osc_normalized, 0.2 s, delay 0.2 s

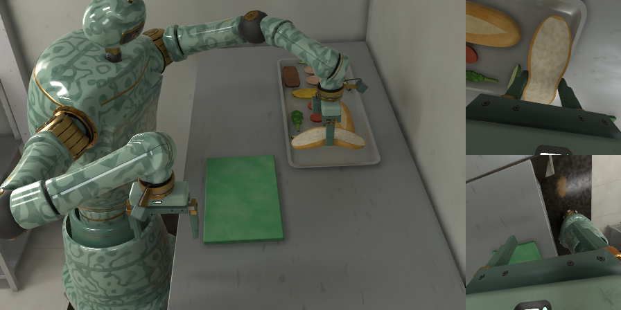R 454 -362 958, 0 0 -100, -95 -31 0, 110. L 676 154 900, 1 1 -100, 34 -94 0, 58. Base. Camera 918 -1048 1774, -32 73 -61, 93 36 -6

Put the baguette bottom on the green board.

[0.000, 0.000, 0.000, 0.000, 0.000, 0.000, -1.00, -0.138, -0.200, 0.017, -0.004, -0.003, -0.387, -0.05, 0.000, 0.000, 0.000]
